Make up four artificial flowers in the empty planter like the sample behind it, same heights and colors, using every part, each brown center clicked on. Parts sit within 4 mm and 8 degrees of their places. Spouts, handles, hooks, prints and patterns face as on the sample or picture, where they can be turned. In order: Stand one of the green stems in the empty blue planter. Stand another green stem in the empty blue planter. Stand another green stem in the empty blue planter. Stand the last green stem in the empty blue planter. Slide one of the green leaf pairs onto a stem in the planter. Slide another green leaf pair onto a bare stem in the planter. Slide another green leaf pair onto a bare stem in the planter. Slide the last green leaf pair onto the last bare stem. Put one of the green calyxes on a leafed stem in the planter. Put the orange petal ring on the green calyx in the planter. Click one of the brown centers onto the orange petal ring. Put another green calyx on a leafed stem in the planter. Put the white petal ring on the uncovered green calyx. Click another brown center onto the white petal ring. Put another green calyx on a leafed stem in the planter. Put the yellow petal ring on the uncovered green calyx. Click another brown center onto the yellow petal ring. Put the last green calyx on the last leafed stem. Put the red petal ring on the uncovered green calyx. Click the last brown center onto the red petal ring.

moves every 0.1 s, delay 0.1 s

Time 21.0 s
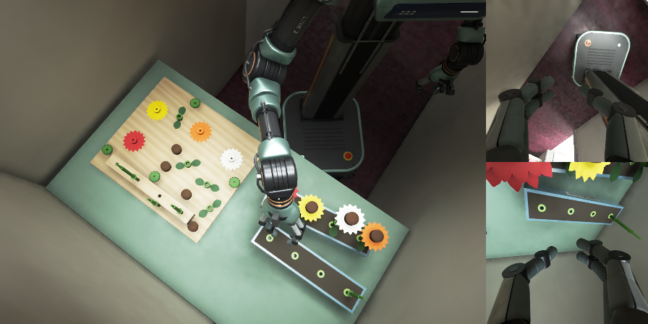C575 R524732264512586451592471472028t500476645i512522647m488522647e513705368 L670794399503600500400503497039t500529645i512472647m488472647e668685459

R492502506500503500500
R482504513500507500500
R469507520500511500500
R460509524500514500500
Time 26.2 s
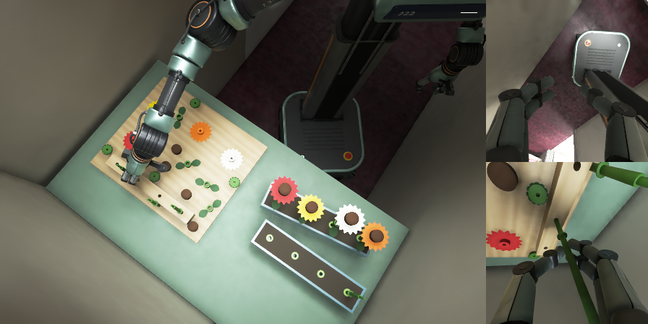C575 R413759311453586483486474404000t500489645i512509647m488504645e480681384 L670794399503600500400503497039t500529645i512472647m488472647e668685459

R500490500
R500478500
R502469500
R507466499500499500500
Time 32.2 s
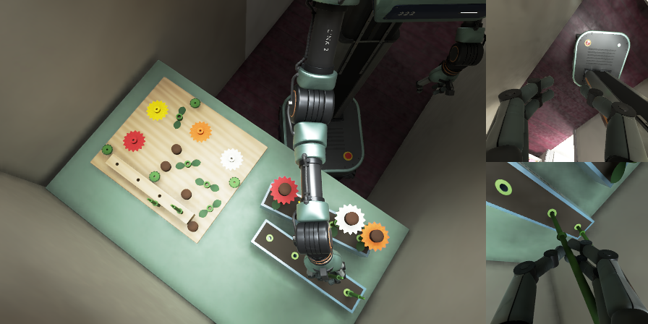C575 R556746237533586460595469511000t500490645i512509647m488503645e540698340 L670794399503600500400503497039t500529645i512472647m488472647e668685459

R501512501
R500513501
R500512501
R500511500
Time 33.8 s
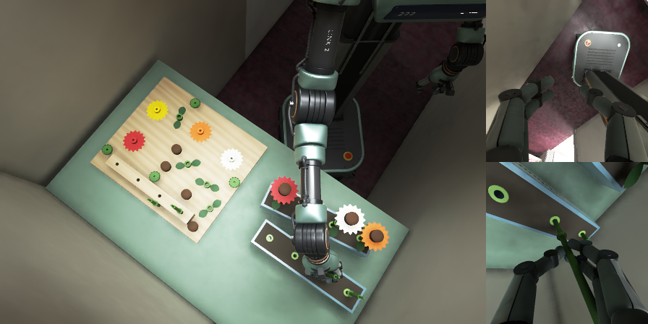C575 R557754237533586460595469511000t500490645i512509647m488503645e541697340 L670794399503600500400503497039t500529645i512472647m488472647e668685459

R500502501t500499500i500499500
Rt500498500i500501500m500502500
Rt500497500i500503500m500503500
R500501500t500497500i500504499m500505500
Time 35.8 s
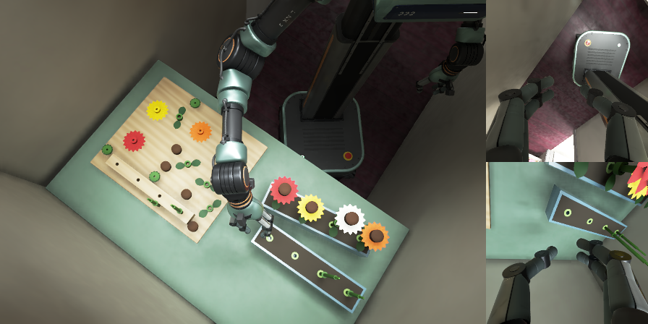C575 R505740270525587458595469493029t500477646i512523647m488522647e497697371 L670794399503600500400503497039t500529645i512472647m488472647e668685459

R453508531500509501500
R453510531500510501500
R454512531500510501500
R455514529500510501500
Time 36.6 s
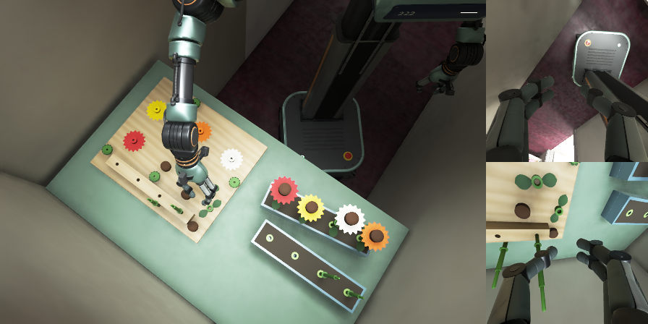C575 R465750294509588452589472465029t500477646i512523647m488522647e474670393 L670794399503600500400503497039t500529645i512472647m488472647e668685459

R451524515499514502500
R452524505499514502500
R455523498500514502500
R467519494500511502500
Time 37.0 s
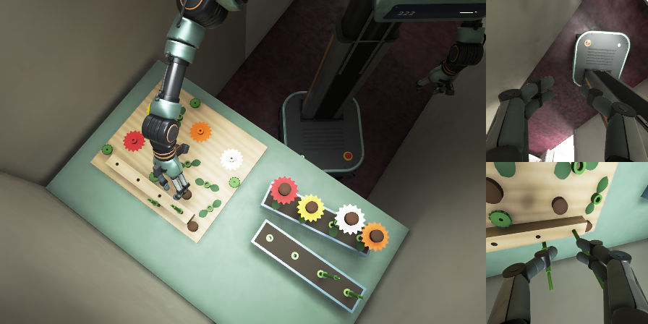C575 R444760299497587450581473448029t500476646i512523647m488522647e476674393 L670794399503600500400503497039t500529645i512472647m488472647e668685459

R480512492500507501500
R489507494500504501500
R494503496500503501500
R498502498
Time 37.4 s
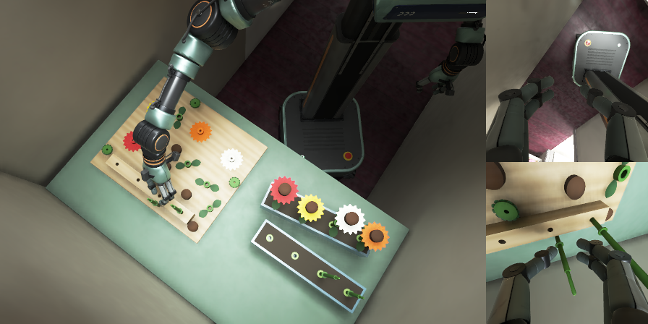C575 R435764296492587451576474441029t500476646i512523647m488522647e481682386 L670794399503600500400503497039t500529645i512472647m488472647e668685459

hold
hold
hold
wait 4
R491503493t500506500i500495500m500495500
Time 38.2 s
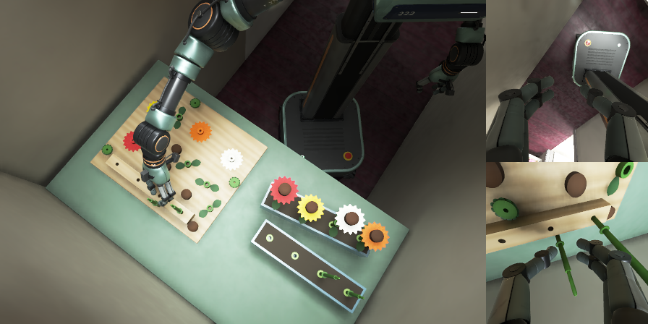C575 R435764296491587451576474440029t500476646i512523647m488522647e482683385 L670794399503600500400503497039t500529645i512472647m488472647e668685459

R484505486
R487506486t500506500i500495500m500495500
R493505491t500506500i500495500m500495500
Rt500506500i500495500m500495500
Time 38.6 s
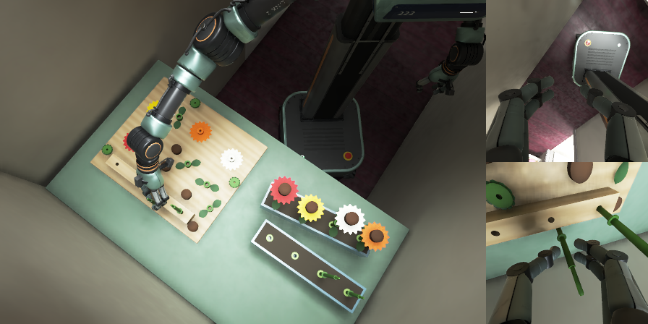C575 R430766291491587451576474440018t500482646i512518647m488518647e485685375 L670794399503600500400503497039t500529645i512472647m488472647e668685459

Rt500506500i500495500m500495500
Rt500506500i500495500m500495500
Rt500506500i500495500m500495500
Rt500506500i500495500m500495500
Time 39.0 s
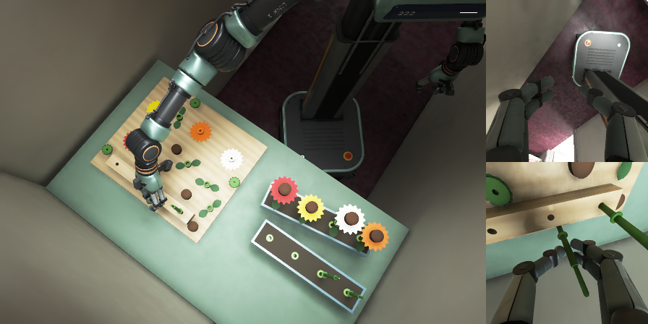C575 R430766291491587451576474440006t500489646i512513647m488512647e485685372 L670794399503600500400503497039t500529645i512472647m488472647e668685459

Rt500500499i500500499m500495500
Rt500499499i500500499m500495500
Rt500506498i500495498m500498499
Rt500509497i500493498m500498498
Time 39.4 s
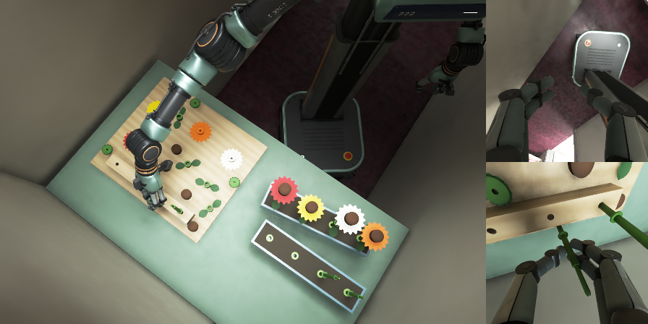C575 R430766291491587451576474440002t500490646i512513647m488506647e485685372 L670794399503600500400503497039t500529645i512472647m488472647e668685459

hold
R500499500t500506498i500492498
R500489500t500505498
R500476500
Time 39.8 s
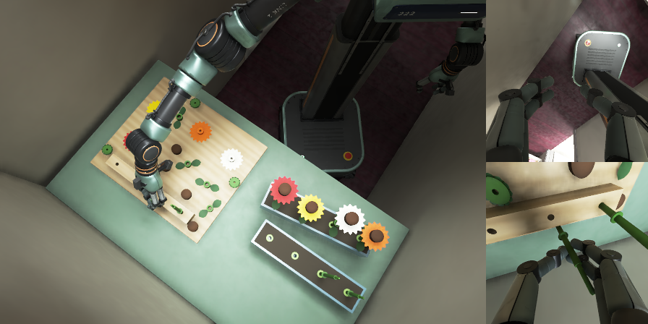C575 R430766291491587451576474440000t500494646i512513647m488505645e485685372 L670794399503600500400503497039t500529645i512472647m488472647e668685459

R501462499500497500500i500492497
R503453495500493499500
R507451484500489499500
R512455472500485499500
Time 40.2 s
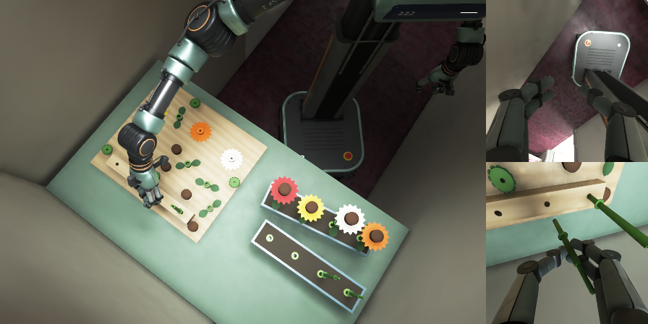C575 R430752290493587451578474443000t500493646i512513647m488505645e479678380 L670794399503600500400503497039t500529645i512472647m488472647e668685459

R520464464500483499500
R529474463500483499500
R538483464500483499500
R544489468500483500500
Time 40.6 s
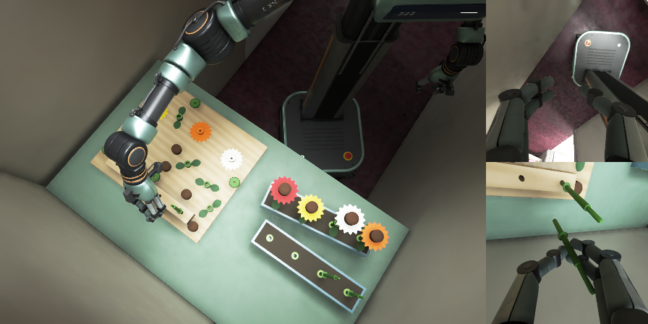C575 R438736277505587451589473463000t500493646i512513647m488505645e480675370 L670794399503600500400503497039t500529645i512472647m488472647e668685459

R549496472500483500500
R550501477501483499500
R552505480501483499500
R553507483500483499500
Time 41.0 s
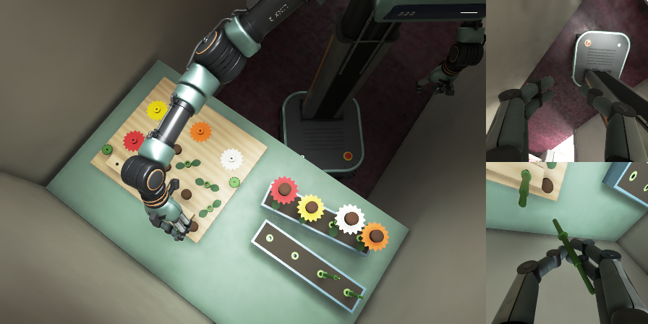C575 R458733265518587454595473486000t500493646i512513647m488505645e487679360 L670794399503600500400503497039t500529645i512472647m488472647e668685459

R555510485500483499500
R553511487500484499500
R553512488500483500500
R553513489500483500500
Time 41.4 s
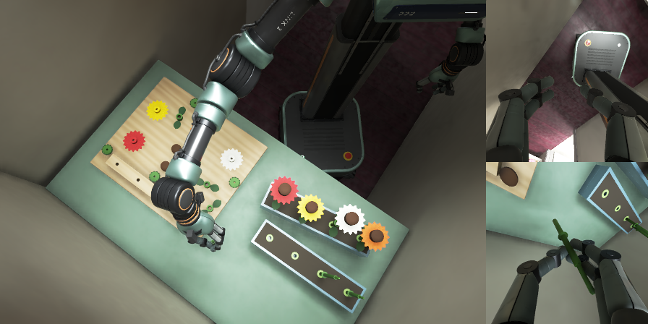C575 R481737258530587460595472509000t500493646i512513647m488505645e495685354 L670794399503600500400503497039t500529645i512472647m488472647e668685459

R553514490500483499500
R553514491500483499500
R554514491501483500500
R554514490501483500500
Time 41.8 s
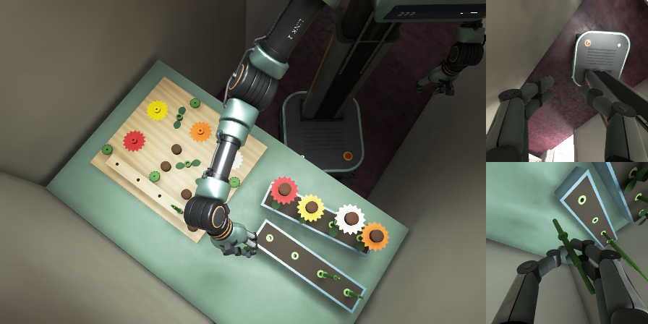C575 R503742254539587469590471533000t500493646i512513647m488505645e506689347 L670794399503600500400503497039t500529645i512472647m488472647e668685459

R549513490500484500500
R544512491500486500500
R532509494500490500500
R519505496500494500500
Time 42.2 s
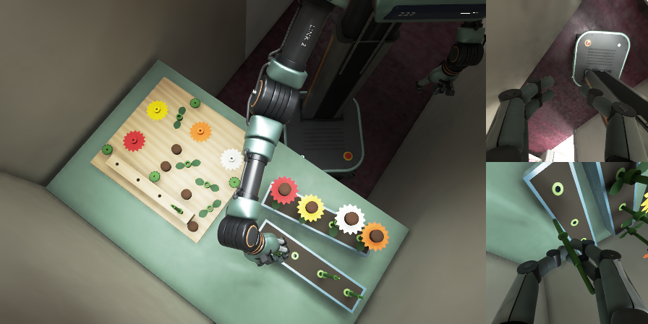C575 R524748250545587479580471552000t500493646i512513647m488505645e518689338 L670794399503600500400503497039t500529645i512472647m488472647e668685459

R507503499500497500500
R502501500
hold
hold
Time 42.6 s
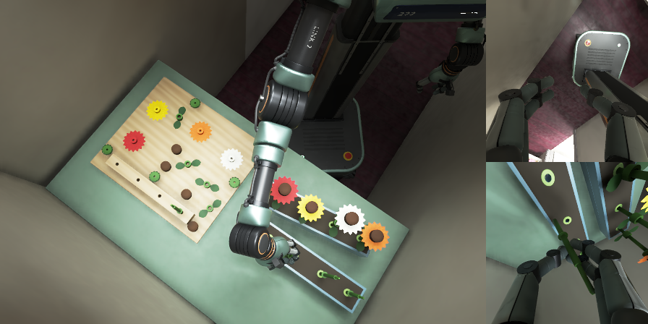C575 R529749249546587482577471557000t500493646i512513647m488505645e521688336 L670794399503600500400503497039t500529645i512472647m488472647e668685459

hold
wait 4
R512502501502500498500
R524503502504500496500
R523504502
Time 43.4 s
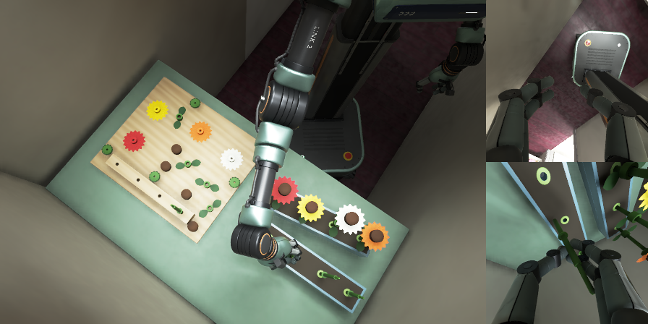C575 R532749249548586484576468556000t500493646i512513647m488505645e522688335 L670794399503600500400503497039t500529645i512472647m488472647e668685459

R514505501501500499500
R505506501
R501507500
R500508500
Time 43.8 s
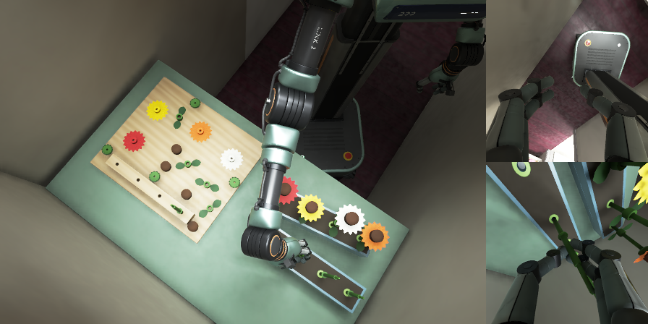C575 R537751250549586485576466556000t500493646i512513647m488505645e525689335 L670794399503600500400503497039t500529645i512472647m488472647e668685459

R500508500
R500510501
R500512501
R500513501
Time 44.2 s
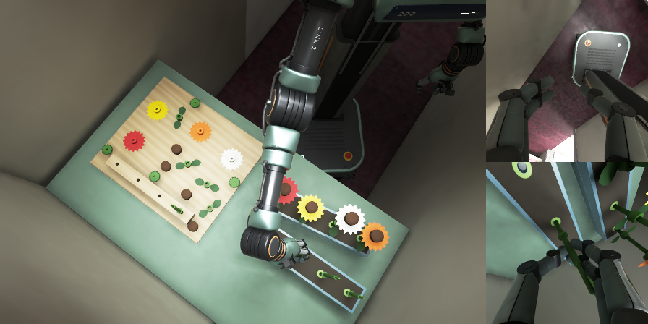C575 R537755250549586486576466556000t500493646i512513647m488505645e526688334 L670794399503600500400503497039t500529645i512472647m488472647e668685459

R500512500
R500511500
R501509500
R501506501
